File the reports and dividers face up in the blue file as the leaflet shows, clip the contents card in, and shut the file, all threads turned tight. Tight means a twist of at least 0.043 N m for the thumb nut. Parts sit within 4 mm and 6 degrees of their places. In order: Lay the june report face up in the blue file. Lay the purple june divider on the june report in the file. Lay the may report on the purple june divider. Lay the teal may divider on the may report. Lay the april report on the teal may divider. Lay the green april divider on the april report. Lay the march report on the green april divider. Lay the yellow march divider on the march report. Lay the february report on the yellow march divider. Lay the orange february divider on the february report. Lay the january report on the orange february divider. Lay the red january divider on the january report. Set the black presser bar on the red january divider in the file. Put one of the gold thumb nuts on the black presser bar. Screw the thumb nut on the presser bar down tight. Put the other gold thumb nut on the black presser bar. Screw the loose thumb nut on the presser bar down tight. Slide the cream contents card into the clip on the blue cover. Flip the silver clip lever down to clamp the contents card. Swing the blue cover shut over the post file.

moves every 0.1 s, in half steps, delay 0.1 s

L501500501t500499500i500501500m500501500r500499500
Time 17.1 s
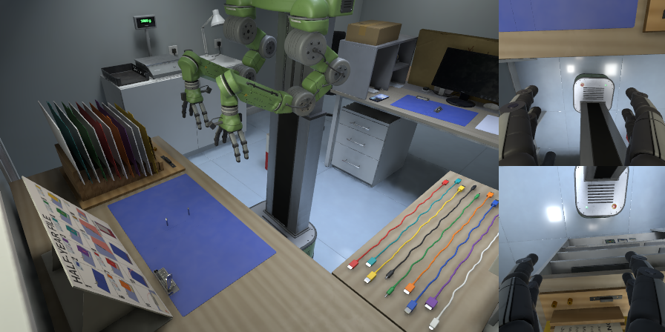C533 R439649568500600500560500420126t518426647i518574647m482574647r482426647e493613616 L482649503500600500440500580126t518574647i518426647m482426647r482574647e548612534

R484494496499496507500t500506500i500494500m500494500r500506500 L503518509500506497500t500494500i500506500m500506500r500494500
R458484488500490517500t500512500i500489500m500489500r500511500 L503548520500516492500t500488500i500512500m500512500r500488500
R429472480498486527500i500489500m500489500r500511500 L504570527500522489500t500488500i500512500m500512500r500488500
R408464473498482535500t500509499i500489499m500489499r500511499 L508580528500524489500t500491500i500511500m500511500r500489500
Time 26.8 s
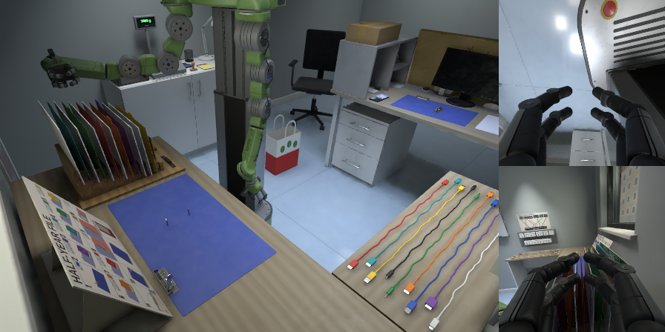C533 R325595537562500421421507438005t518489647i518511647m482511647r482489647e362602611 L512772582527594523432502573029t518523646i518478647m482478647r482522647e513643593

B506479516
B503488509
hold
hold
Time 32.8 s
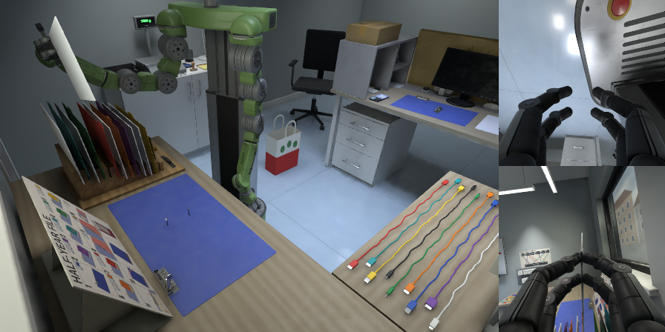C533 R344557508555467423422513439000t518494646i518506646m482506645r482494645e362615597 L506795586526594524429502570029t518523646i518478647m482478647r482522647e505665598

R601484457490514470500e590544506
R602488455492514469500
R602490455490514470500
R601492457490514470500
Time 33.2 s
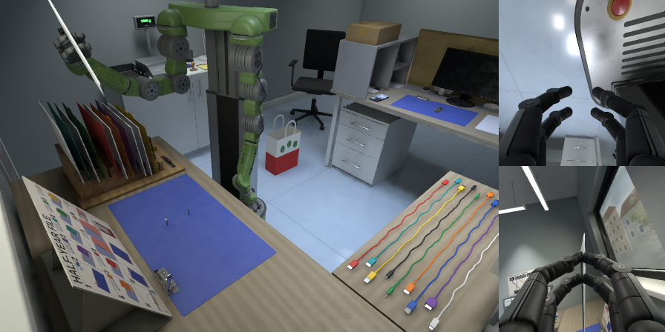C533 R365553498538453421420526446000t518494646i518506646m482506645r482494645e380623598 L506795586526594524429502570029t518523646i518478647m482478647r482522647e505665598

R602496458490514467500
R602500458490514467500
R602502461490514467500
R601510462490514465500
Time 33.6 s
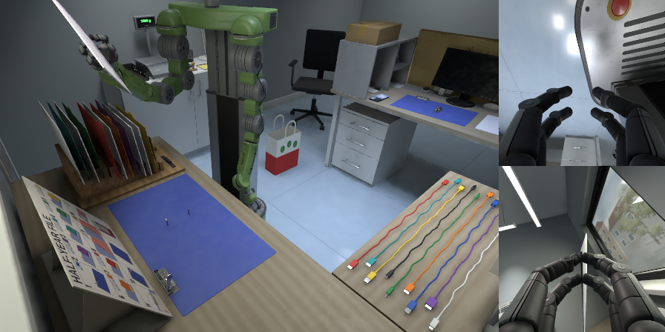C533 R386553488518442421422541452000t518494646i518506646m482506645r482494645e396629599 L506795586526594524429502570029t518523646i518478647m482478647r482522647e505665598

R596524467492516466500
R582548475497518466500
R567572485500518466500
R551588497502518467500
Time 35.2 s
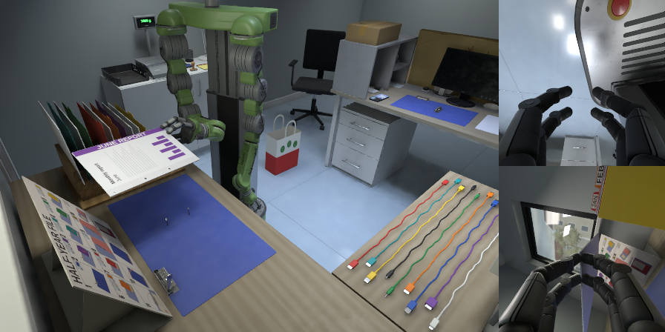C533 R429626489440466427463592488000t518493646i518506645m482506645r482493646e427657600 L506795586526594524429502570029t518523646i518478647m482478647r482522647e505665598

R538594519504512479500
R539592520504512479500
R538588521504512482500
R532572519504510484500
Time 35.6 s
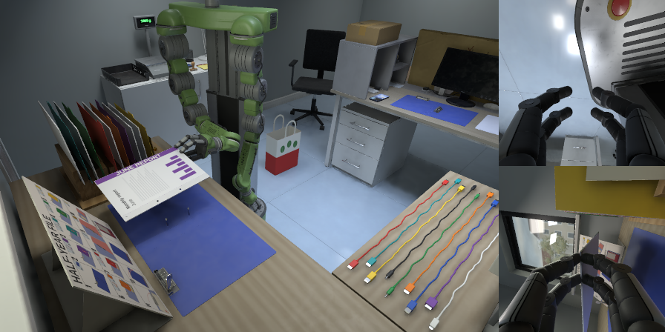C533 R437647493430479432476597494000t518493646i518506645m482506645r482493646e434655597 L507795586526594524429502570029t518523646i518478647m482478647r482522647e505665598

R523552514501508487500
R511528509
hold
hold
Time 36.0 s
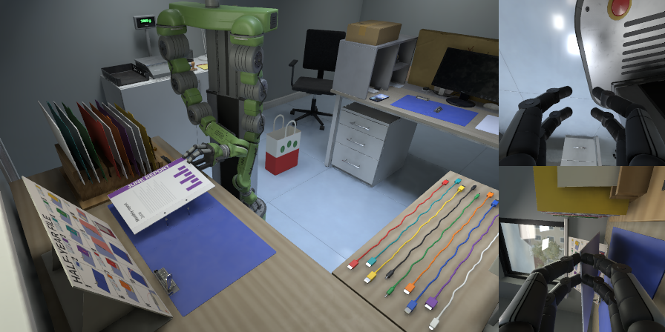C533 R441657495425485435483598497000t518493646i518506645m482506645r482493646e440653594 L507795586526594524429502570029t518523646i518478647m482478647r482522647e505665598

hold
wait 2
R497498503
hold
hold
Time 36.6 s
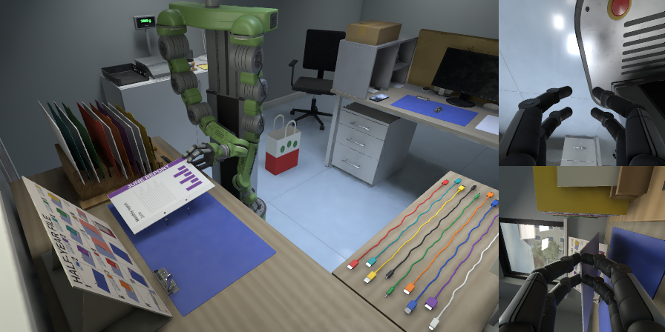C533 R441657495425485435483598497000t518493646i518506645m482506645r482493646e440653594 L507795586526594524429502570029t518523646i518478647m482478647r482522647e505665598

R497498503
hold
hold
R501512501494500497500
R503526503493502496500i500466477m500466478r500537473
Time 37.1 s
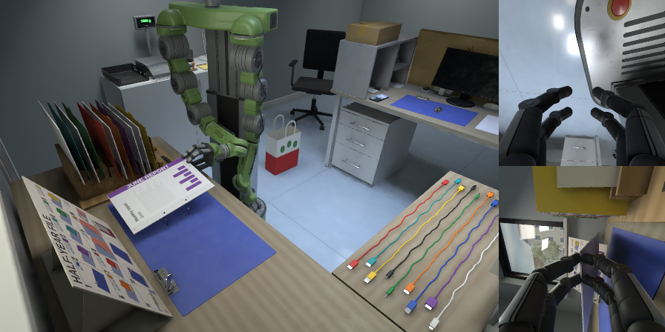C533 R441657495425485435483598497000t518493646i518506645m482506645r482493646e440653594 L507795586526594524429502570029t518523646i518478647m482478647r482522647e505665598

R504528501493502496500
R503522503493500496500
R501514504
R500508503
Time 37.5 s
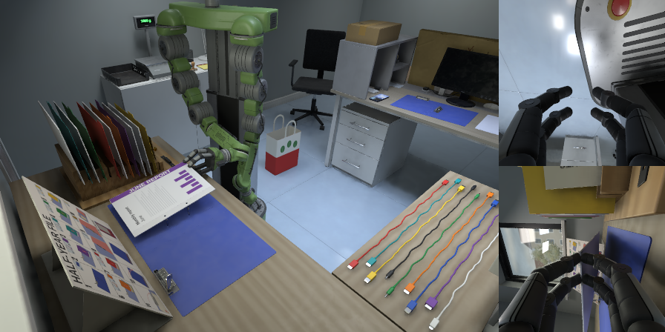C533 R442663495424485436486599493000t518493646i518506645m482506645r482494646e442651592 L507795586526594524429502570029t518523646i518478647m482478647r482522647e505665598

R499508501
R499510501
R499504501501500501500
R499500501504500504500
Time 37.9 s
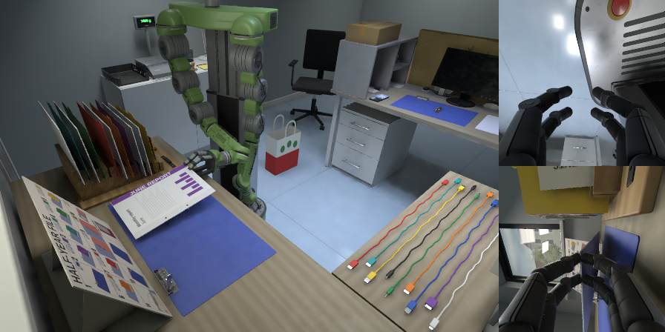C533 R442665495424485436487599493000t518493646i518506645m482506645r482494646e442651592 L507795586526594524429502570029t518523646i518478647m482478647r482522647e505665598

R499498501504500504500t500528481
R499498501503500506500
R499498501503498506500
R499498501506498506500
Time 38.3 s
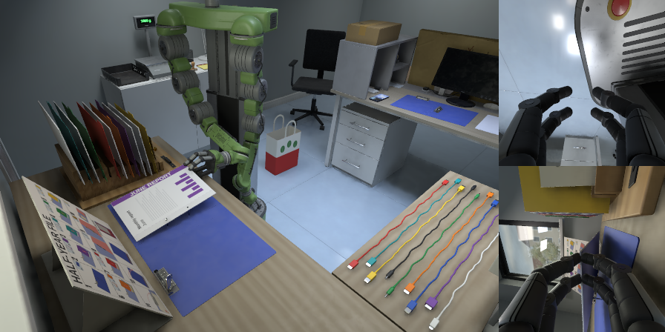C533 R442665495425485436484599497000t518493646i518506645m482506645r482494646e442651592 L507795586526594524429502570029t518523646i518478647m482478647r482522647e505665598

R499498501507500507500
R499498501506500509500
R499498501503500506500
hold
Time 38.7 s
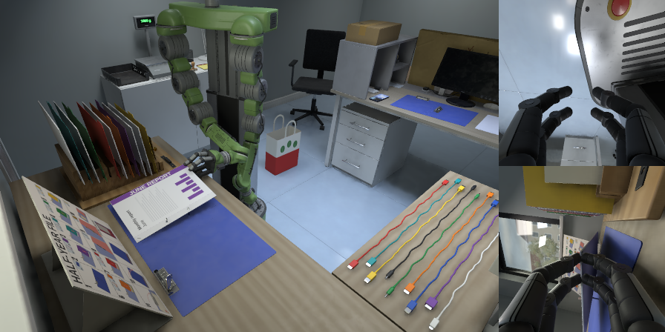C533 R442665495426485434479598502000t518493646i518506645m482506645r482494646e441652593 L507795586526594524429502570029t518523646i518478647m482478647r482522647e505665598

hold
R500498503510502490500t500522487i500473485m500474485r500530481
R501500501518506482500t500508496i500490496m500490496r500511495
R501500501521506479500t500499500i500500501m500500501r500499500
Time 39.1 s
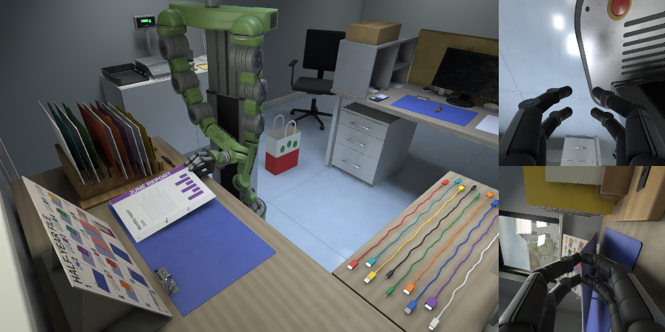C533 R442666495425489434481598505000t518493646i518506645m482506645r482494646e441652593 L507795586526594524429502570029t518523646i518478647m482478647r482522647e505665598

R501502501523506478500t500498500i500501500m500501500r500499500
R500504503521506476500i500501499m500501499r500499499
R500506500521508476500t500498499i500501498m500502499r500499499
R500506500523508478500t500496500i500502499m500504500r500497500
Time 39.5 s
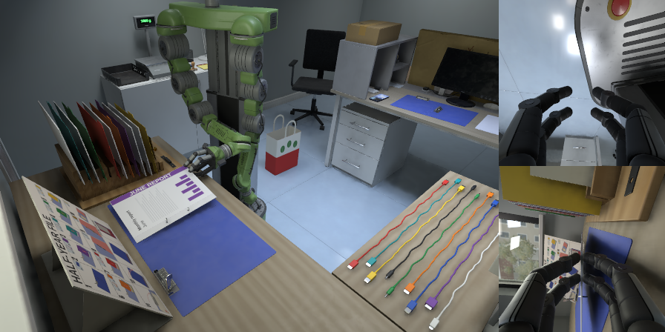C533 R442667495423512438498598521002t518491646i518509646m482508646r482491647e442650593 L507795586526594524429502570029t518523646i518478647m482478647r482522647e505665598

R500506500523506478500t500497500i500502499m500504500r500497500
R501506501521506479500m500502500
R501508501520506480500t500498500i500502499m500502500r500497500
R501504501513504487500t500497500i500503500m500503500r500497500
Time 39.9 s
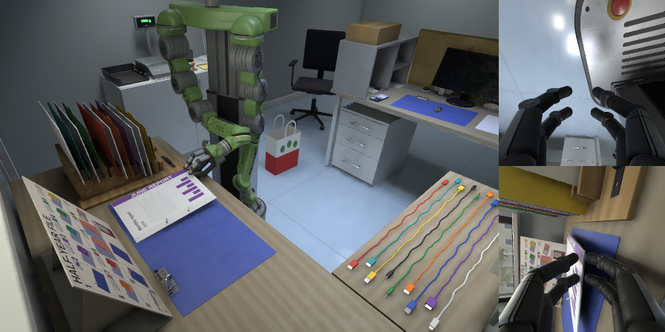C533 R443669495423534445515592537008t518488646i518512646m482512646r482488646e443647589 L507795586526594524429502570029t518523646i518478647m482478647r482522647e505665598

Rt500497501i500504501m500503501
R504498507501500499500m500503501
R508498511
R517494517
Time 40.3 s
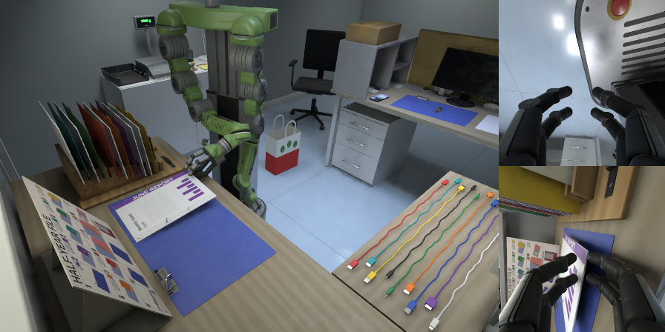C533 R443670495425542449521588542016t518485647i518517646m482514646r482485646e443646588 L507795586526594524429502570029t518523646i518478647m482478647r482522647e505665598

R523492520i500499500r500499501
R515494516i500498500
hold
hold
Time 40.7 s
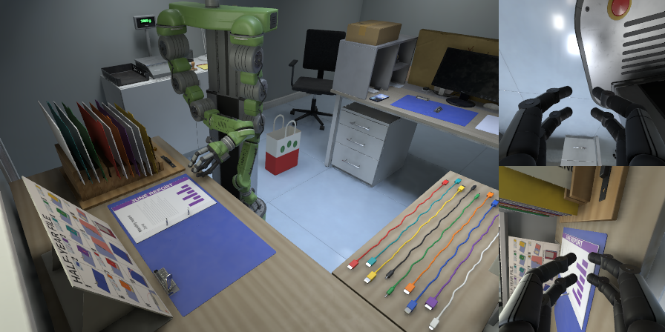C533 R447669498425542449521588542016t518485647i518517647m482515646r482484647e445646589 L507795586526594524429502570029t518523646i518478647m482478647r482522647e505665598

hold
hold
R480474491496496507500
R461450480491490514500
R446432471489486520500
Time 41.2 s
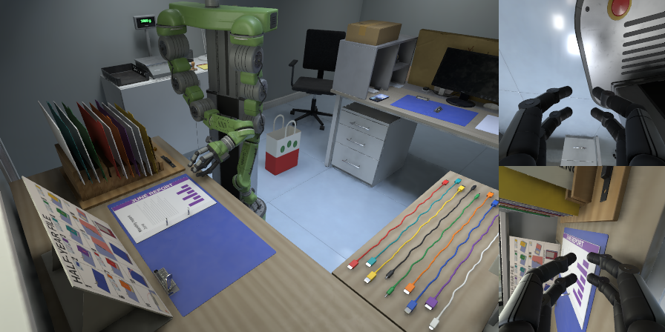C533 R446667497425540448518589541015t518485647i518516647m482515647r482484647e444646590 L507795586526594524429502570029t518523646i518478647m482478647r482522647e505665598

R442422467486484523500
R442414467484484524500
R446414469484484527500
R451412470484482527500
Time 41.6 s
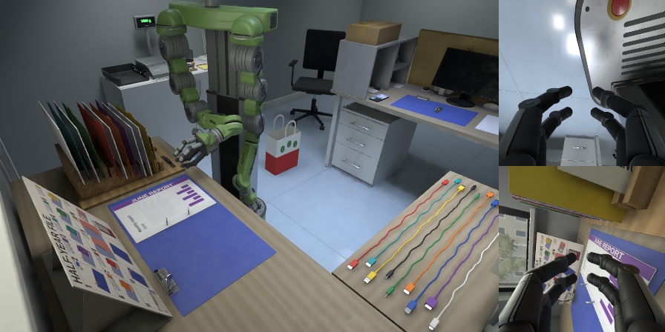C533 R434651490426523436500594534015t518485647i518515647m482515647r482484647e437650592 L506795586526594524429502570029t518523646i518478647m482478647r482522647e505665598

R452410471484482527500t500503500i500497500m500498500r500503500
R452406474483482528500t500506498i500493498m500493498r500508497
R456404476484480530500t500502500i500498500m500498500r500503500
R459404479484480530500r500501500
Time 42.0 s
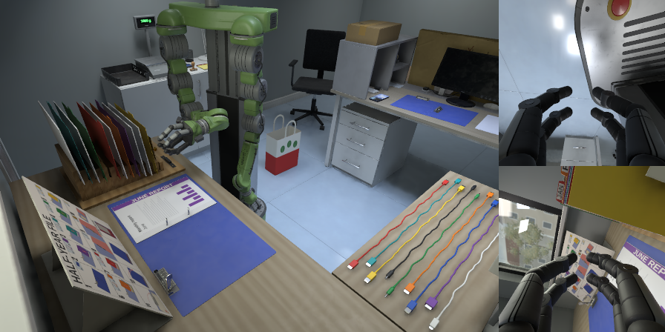C533 R424631483433502426478595522010t518487647i518513646m482513646r482487647e430652594 L507795586526594524429502570029t518523646i518478647m482478647r482522647e505665598

R462406481481480530500
R468408484481480530500
R473408487483480528500
R475412491483480528500
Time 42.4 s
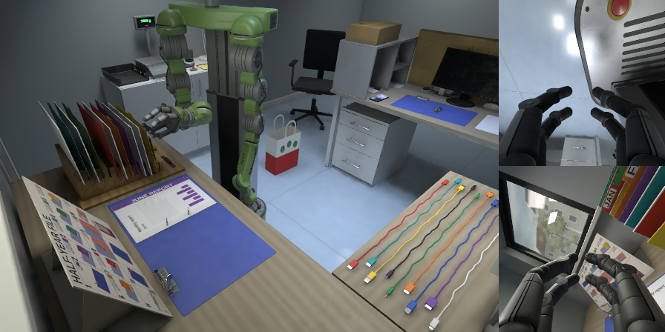C533 R417610478446479418456589506009t518488647i518513646m482513646r482488647e424653595 L506795586526594524429502570029t518523646i518478647m482478647r482522647e505665598

R477414494484478530500
R482416498484478530500
R483416503481480530500
R486422506481480530500
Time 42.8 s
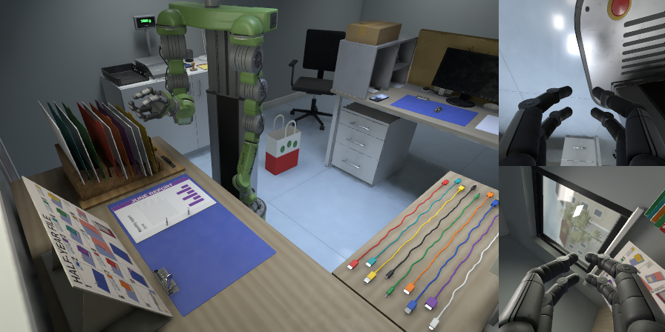C533 R413591476465461415438578489009t518487647i518513646m482513646r482488647e418653595 L506795586526594524429502570029t518523646i518478647m482478647r482522647e505665598

R487428507484480530500
R487434513487480530500
R484444518490478530500t500502500i500498500m500498500r500501500
R481456521494480528500t500505498i500494498m500494498r500506498
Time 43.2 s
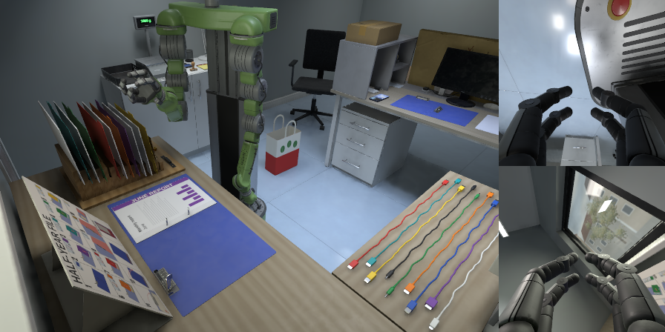C533 R410576477488446417426561471009t518487647i518513646m482513646r482488647e413649595 L506795586526594524429502570029t518523646i518478647m482478647r482522647e505665598

R479468524498484524500t500502500i500498500m500498500r500501500
R477476525500484523500e480428539 Le501500501
R472484528506484525500e479442532 Le503500503
R463494531511482528500t500499500e476464524
